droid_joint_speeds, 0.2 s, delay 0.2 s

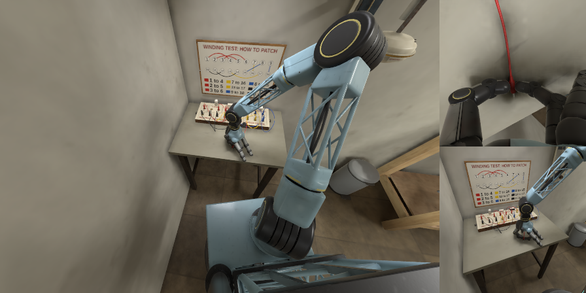R joints 33 43 46 125 -54 40 -161, 568 38 1, -5 -4 -100, -83 -56 6, 7, tips 0 -17 155, 30 125 157, 0 14 159, -30 124 157. Torso joints 445. Base. Camera 12 195 787, 58 -7 -81, -12 -99 0

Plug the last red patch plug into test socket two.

[0.01, -0.01, 0.01, 0.00, 0.01, 0.00, 0.00, 1.00, 0.000, 0.049, -0.023, 0.000, -0.031, 0.028, 0.000, -0.076, -0.046, 0.000, -0.029, 0.024, 0.001, 0.000, 0.000, 0.00]
